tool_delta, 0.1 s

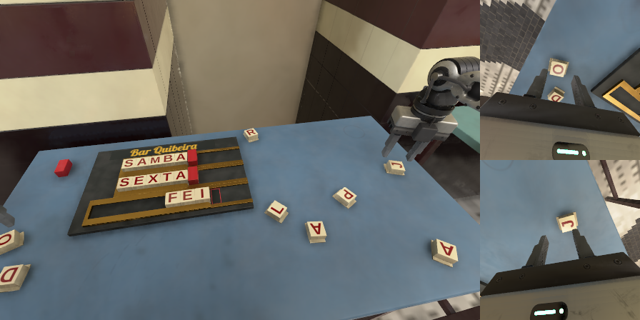R 407 402 413, 0 100 0, 97 0 -26, 48. L -486 402 208, 0 100 0, 85 0 53, 48. Base. Head 0 46. Camera 468, 0 72 70, 100 0 0

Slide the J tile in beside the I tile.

R508516500500501495500 L500500500 B500500500
